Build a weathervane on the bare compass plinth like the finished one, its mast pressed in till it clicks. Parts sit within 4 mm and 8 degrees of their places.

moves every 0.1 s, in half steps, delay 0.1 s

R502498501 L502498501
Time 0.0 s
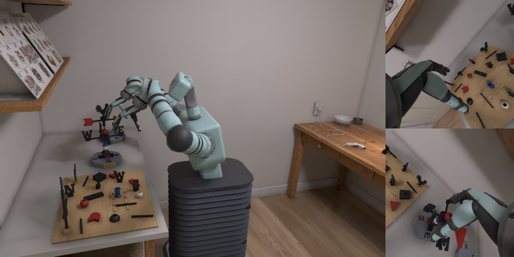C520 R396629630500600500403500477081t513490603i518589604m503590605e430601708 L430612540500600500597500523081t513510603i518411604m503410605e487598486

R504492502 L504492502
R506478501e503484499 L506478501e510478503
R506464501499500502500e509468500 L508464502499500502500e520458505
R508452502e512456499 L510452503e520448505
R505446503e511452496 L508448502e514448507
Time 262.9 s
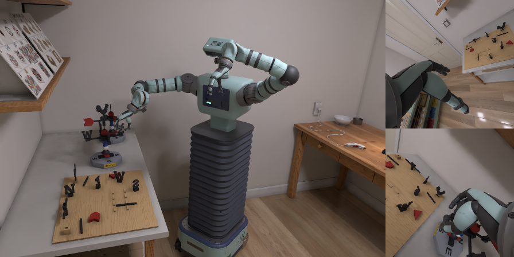C520 R406643616498599484408492461010t514523591i515555592m505536562e417604707 L522577583500600500560500580081t513510603i518411604m503410605e607557590

hold
B502501500
B508504500
B517508499
B525513499
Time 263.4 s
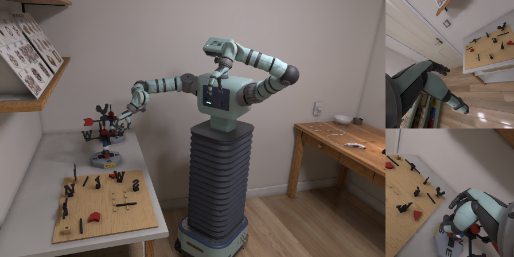C520 R405643614498599483408491461010t514523591i515555592m505536562e416604703 L522576581500600500560500580081t513510603i518411604m503410605e606557586

B533517499
B541521498
B548524498
B552526498
R502496501 B556528498
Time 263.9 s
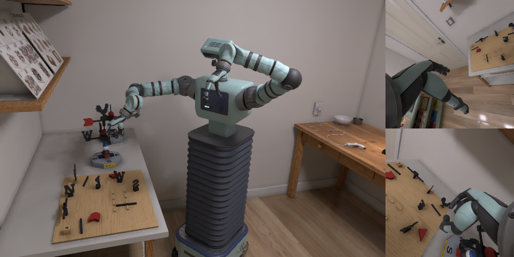C520 R401644591498599484408492462010t514523591i515555592m505536562e413604684 L517577557500600500560500580081t513510603i518411604m503410605e602557566

B558529497
B560530497
B560530497
B559530498
B556528498
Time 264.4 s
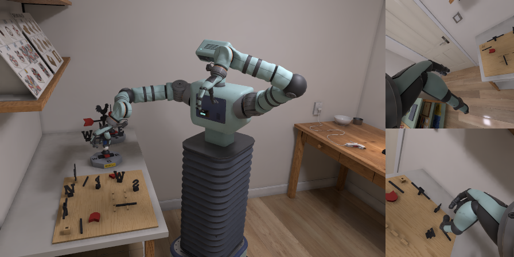C520 R393644556498599484408492463010t514523591i515555592m505536562e406604650 L509577521500600500561500579081t513510603i518411604m503410605e594557531

B552526498
B547524498
B541521498
B534517498
B526513499
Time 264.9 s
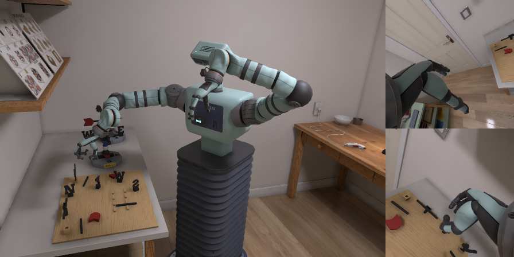C520 R387644528497599484407492463010t514523591i515555592m505536562e400604622 L503577492500600501562500579081t513510603i518411604m503410605e588557500

B517509500
B509504500
hold
hold
hold
